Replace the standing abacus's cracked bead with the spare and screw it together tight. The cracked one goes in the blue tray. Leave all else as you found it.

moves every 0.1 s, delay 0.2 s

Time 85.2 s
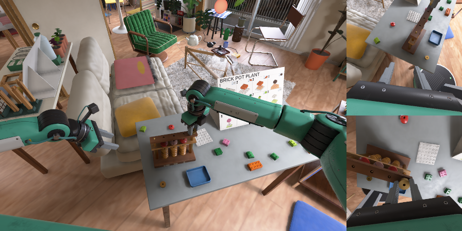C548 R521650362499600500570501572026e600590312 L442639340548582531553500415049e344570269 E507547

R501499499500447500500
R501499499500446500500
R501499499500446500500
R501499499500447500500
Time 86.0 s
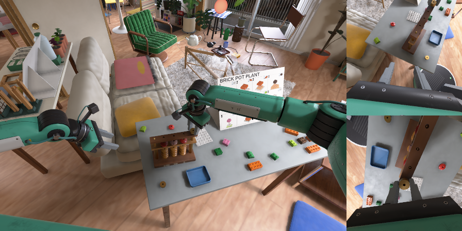C548 R521650362499600500426500567026e600582314 L442639340548582531553500415049e344570269 E507547

R501499499500447500500
R501499499500447500500
R501498499500459500500
R501496499500480500500
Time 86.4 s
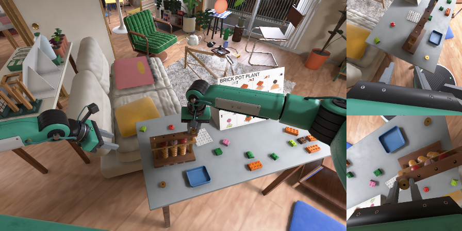C548 R521650362500600500400500493026e600579315 L442639340548582531553500415049e344570269 E507547

R501493499
R501492499
R501493498
hold
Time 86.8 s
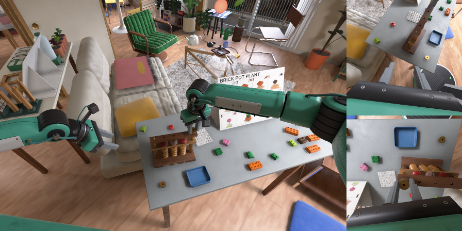C548 R521648362500600500410500456026e600577315 L442639340548582531553500415049e344570269 E507547

R501498499
hold
hold
R501493498
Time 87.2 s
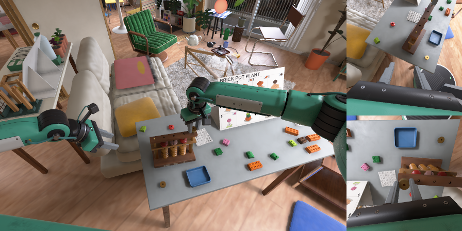C548 R521647362500600500410500457026e601576315 L442639340548582531553500415049e344570269 E507547

R504488497
R517490490500503501500
R531497481500505501500
R540509476500507500500
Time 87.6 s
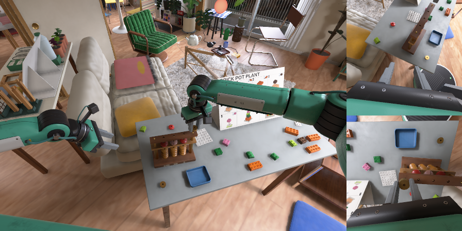C548 R522644361500600500410500457026e602575315 L443639340548582531553500415049e344570269 E507547

R542520475500508500500
R540529476500509500500
R537533478499510500500
R534536479499510500500
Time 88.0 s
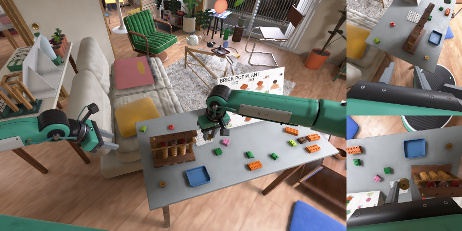C548 R538650352499600500405499467026e616577307 L442639340548582531553500415049e344570269 E507547

R532539480500510500500
R529542482500510500500
R525544485500509500500
R519547488500508500500
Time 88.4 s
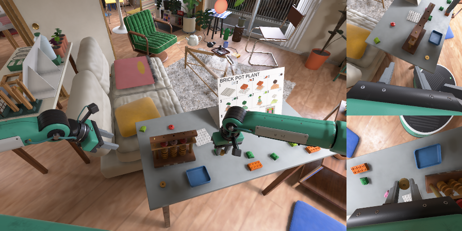C548 R553666343499600500402499482026e628583296 L442639340548582531553500415049e344570269 E507547

R513547491500507500500
R507541494
R503532497501502500500
R501522499
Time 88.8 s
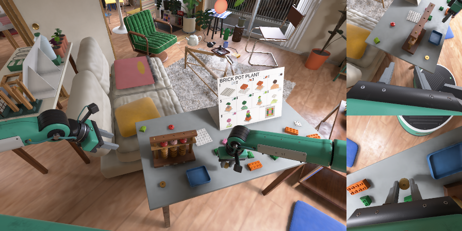C548 R560687339499600499400499494026e630593290 L442639340548582531553500415049e344570269 E507547

R500514500
R500508499
R500505499
hold
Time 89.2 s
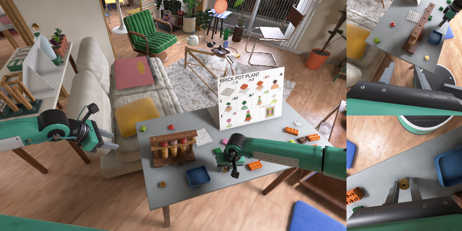C548 R560696339499600500400499495026e627598290 L442639340548582531553500415049e344570269 E507547

hold
hold
R501502499500500501520
hold
hold
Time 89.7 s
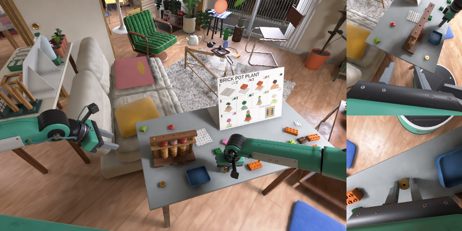C548 R560697339499600500400499495026e627599290 L442639340548582531553500415049e344570270 E507547

hold
R500496499
R500493499
R500485499500501500500
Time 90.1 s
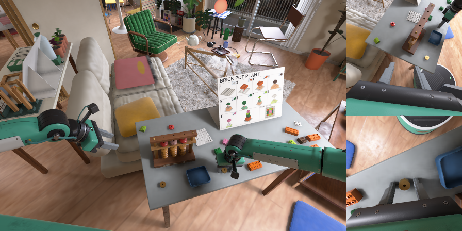C548 R561697339498600500400498495046e627599289 L442639340548582531553500415049e344570269 E507547

R499474499499503501500
R495461501499508504500
R490452502498514506500
R483447504497520508503
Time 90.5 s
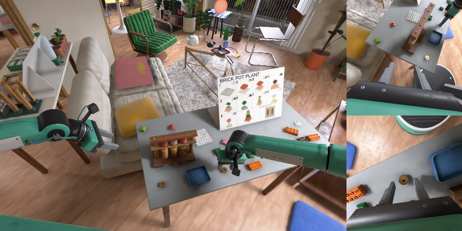C548 R560689339497600499400497499046e629596289 L442639340548582531553500415049e344570269 E507547

R476447506495524510500
R469449508493527511500
R462452510491529511500
R458456511490530511500
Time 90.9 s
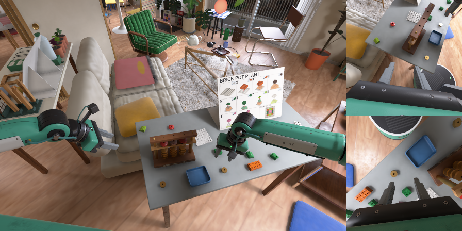C548 R551666342483599497406485530049e633590289 L442639340548582531553500415049e344570270 E507547

R455460512489530511500
R451465513487529511504
R448468515486528511500
R447475515486526510500e470503522
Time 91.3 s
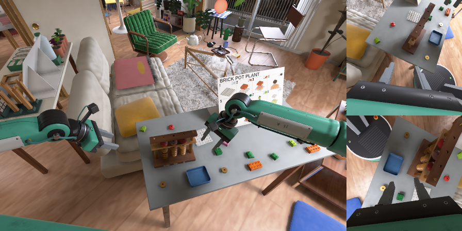C548 R532648347465593492432480571051e628588294 L442639340548582531553500415049e344570269 E507547

R445481516486524509500
R447493515487521508500
R455509512489516507500
R470518508493511505500
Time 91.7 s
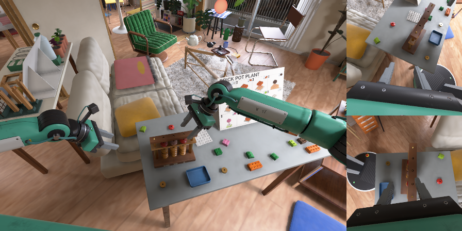C548 R508638354449585489466492594053e614590304 L442639340548582531553500415049e344570269 E507547

R487518503497506502500
R499512499499502501500
hold
R502501499
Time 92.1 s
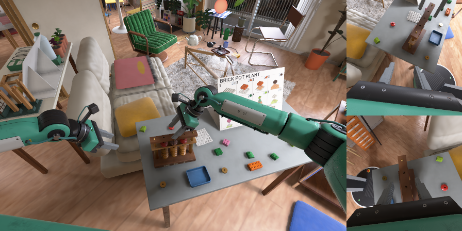C548 R497645357443581488480500598053e604596307 L443639340548582531553500415049e344570269 E507547

hold
hold
hold
R501502499
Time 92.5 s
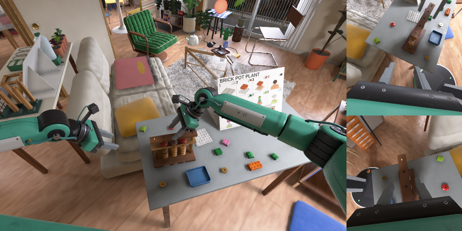C548 R498646357443581488480500598053e604597307 L442639340548582531553500415049e344570269 E507547

R501506500500501500500
R501512500
R501517500
R501518499
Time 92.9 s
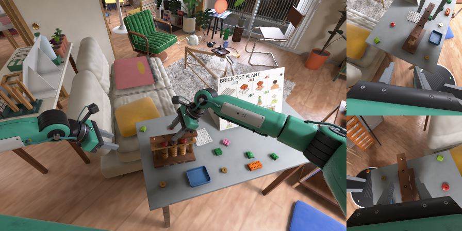C548 R498648357443581488480500598053e603598307 L442639340548582531553500415049e344570269 E507547

R501515499
R501510499
R501505498
R501501498
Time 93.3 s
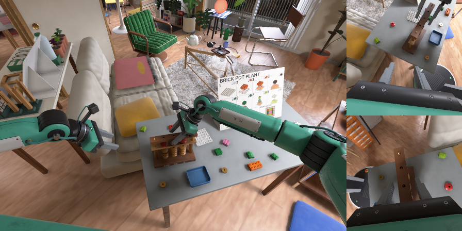C548 R498655358443581488480500598053e602601306 L442639340548582531553500415049e344570269 E507547

R501500499
R501499499500500500460
R501499499500500500460
R501499499501500500460
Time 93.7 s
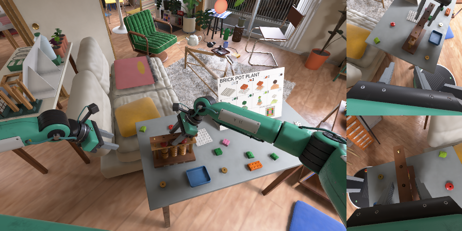C548 R498656358443581488480500598053e602602306 L442639340548582531553500415049e344570269 E507547

R501499499501500500472
R501499499500500500500
hold
hold
R500497499
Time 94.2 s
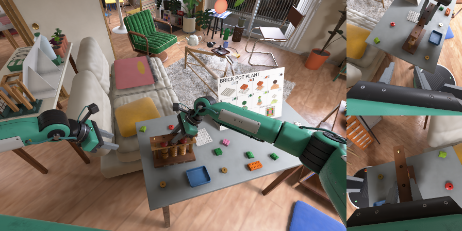C548 R498656358443581488481500598028e602602306 L442639340548582531553500415049e344570269 E507547

R500494499
R500490499
R501487499
R501486499
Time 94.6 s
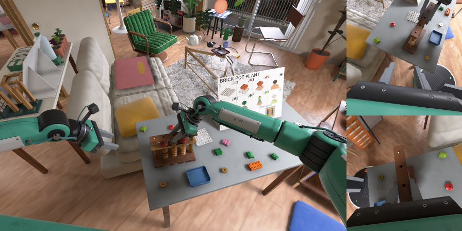C548 R498655357443581488480500598027e602601306 L442639340548582531553500415049e344570269 E507547

R501487499
R501489499
R501493499
R501496499
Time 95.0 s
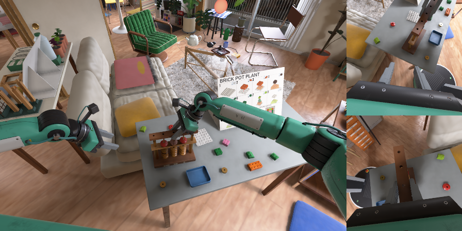C548 R498650357443581488480500598027e603599307 L442639340548582531553500415049e344570269 E507547

hold
hold
hold
R504492499 L508500501
R511485499 L517501504499500501500
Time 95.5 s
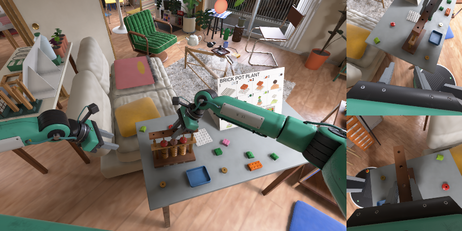C548 R498648358443581488480500598027e603598307 L442639340548582531553500415049e344570269 E507547

R527482499 L531501508
R542484499 L542500512499500502500
R552489499 L549499514499500503500e529523549
R555495499 L551499514499500503500e534521550
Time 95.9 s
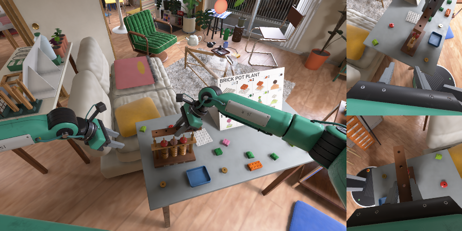C548 R503644358443581489480500598027e608596306 L450640343548583530553500415049e348574277 E507547

R555498498 L551498514498500503500e539521549
R556500498 L551499514498500503500e542519547
R556501498 L551500515499500503500e545516544
R555500499 L550502515499500503500e547513540
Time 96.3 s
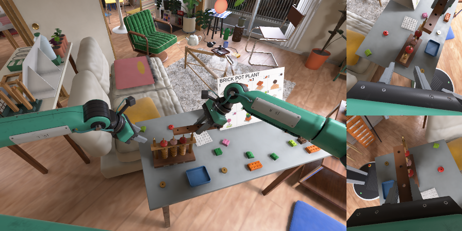C548 R526641358442581489481500598027e623593296 L470640349544585527553500415049e361584297 E507547

R553500499 L547508513499500502500
R549499498 L541512511499500502500
R537498498 L527515507
R523498499 L512514503
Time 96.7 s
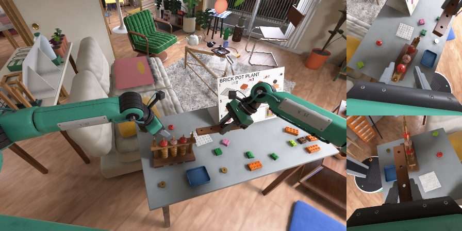C548 R549641358442581489480500598027e634591286 L492642356541588525553500415049e380590314 E507547

R510498499 L502509500
hold
L498499499500500500500
hold
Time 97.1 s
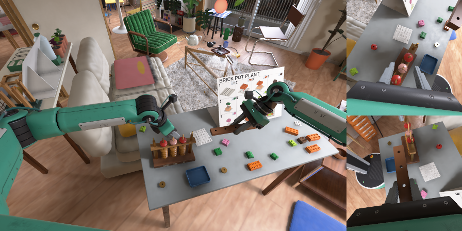C548 R561641358442581489480500598027e638589282 L500648358539589525553500415049e388594318 E507547

L500499499
hold
R498499499
R497499500
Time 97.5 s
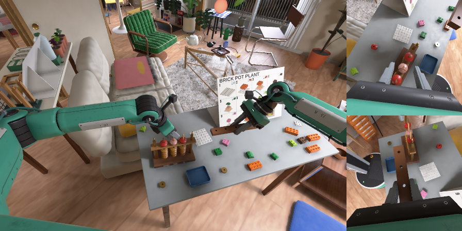C548 R561641358443581489480500598027e638589282 L500648358539589524553500415049e389594318 E507547

hold
hold
hold
L500502499500500500497
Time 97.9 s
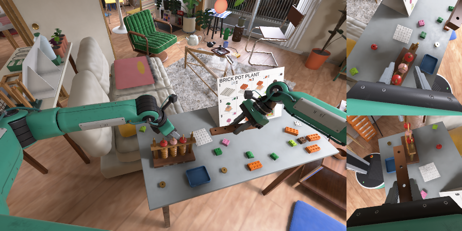C548 R561641358443581489480500598027e638589282 L500648358539589524553500415049e389594318 E507547

L500506499
L500511499
L500515499
L500517499
L500518499
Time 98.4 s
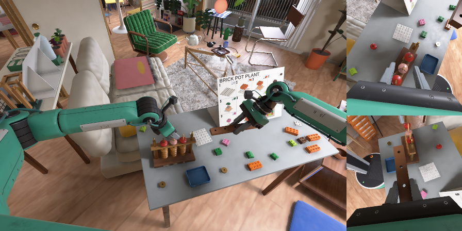C548 R561641358443581489480500598027e638589282 L500651358539589524553500415046e389595318 E507547

L500519499
L499518499
L499515499e503505499
L499513499e503503500
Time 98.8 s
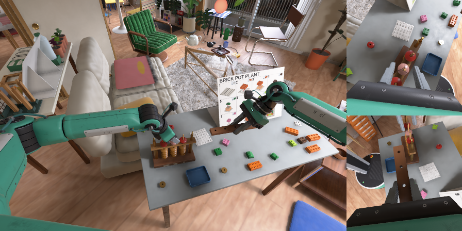C548 R561641358443581489480500598027e638589282 L500659358539589524553500415046e390599317 E507547

L499508500
L500504499
hold
hold
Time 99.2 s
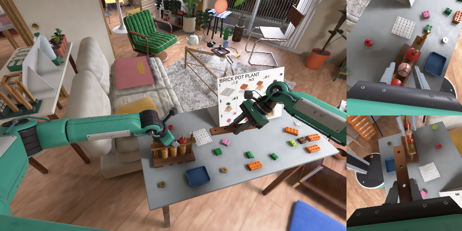C548 R561641358443581489480500598027e638589282 L500665358539589524553500415046e391601316 E507547

L499499499500500500460
L499499499500500500460
L499499499500500500467
hold
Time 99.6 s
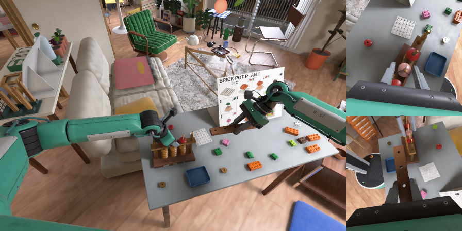C548 R561641358443581489480500598027e638589282 L500665358539589524553500415033e391601316 E507547

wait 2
L499496500
L499491500
L499484500
L499479499
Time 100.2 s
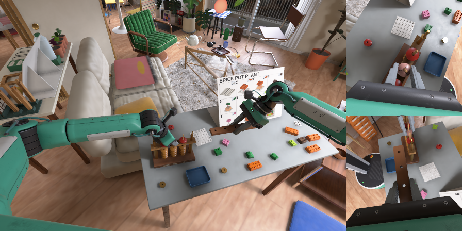C548 R561641358443581489480500598027e638589282 L500665358539589524553500415030e391601316 E507547

L499475499
L499474499
L499472499
L501471498
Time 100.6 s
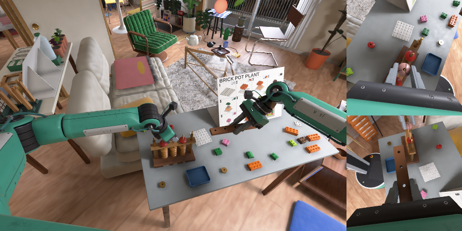C548 R561641358442581489480500598027e638590282 L500655358539589524553500415030e390598317 E507547

L508472491
L517479483500501500500e511493510
L525498475
L529518471500501500500
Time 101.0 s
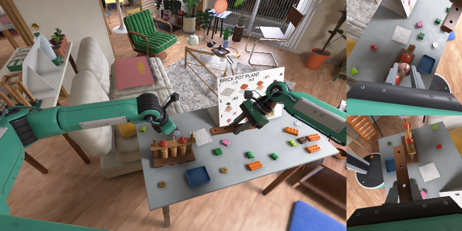C548 R561641358443581489480500598027e638589282 L502644356539589524553500415030e390594319 E507547

L529531471
L526535474500502499500
L524537476
L522539477500502500500
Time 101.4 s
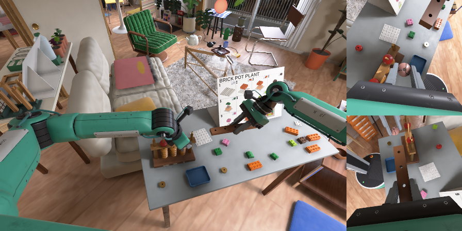C548 R561641358443581489480500598027e637589282 L514652345540589524551500414030e399599322 E507547

L520541479e522524494
L518542481e520523492
L514542484500501499500e517523490
L511540488e514521489
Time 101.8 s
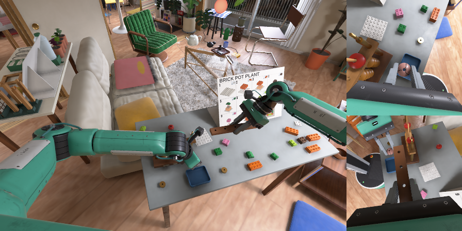C548 R561641358443581489480500598027e637589282 L524670336540589523549500413030e408611319 E507547

L506530493
R499498499 L501519497
L499509498
hold
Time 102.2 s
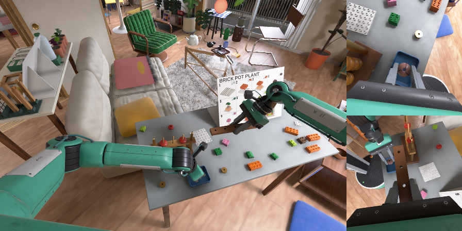C548 R561641358442581489480500598027e637589282 L528686332541589522548499412030e414619315 E507547

hold
L499502499
L499507499
L499512498
L499516499
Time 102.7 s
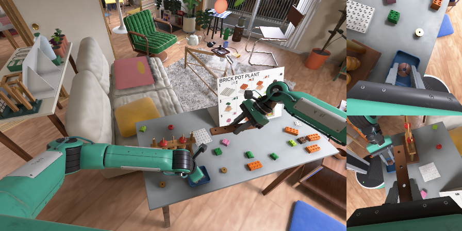C548 R561641358442581489480500598027e637589282 L528688332541588522548500412030e415621314 E507547

L499516499
L499514500
L499510499
L499505499
